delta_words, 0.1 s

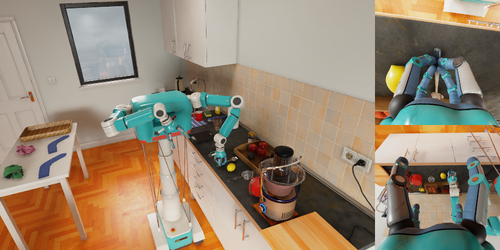R -93 652 1211, 41 90 15, 36 -31 88, 126, tips 0 -73 123, 72 0 123, 0 72 123, -72 0 123. L 190 1023 1455, 2 100 2, -95 2 31, 9, tips 0 10 121, 13 0 123, 0 -12 122, -8 0 120. Base. Camera 1046, -2 43 90, 100 6 0

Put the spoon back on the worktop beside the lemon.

R right 0 L down 3 tipaway 0 close 9t500488493i479500486m500519488r516500490
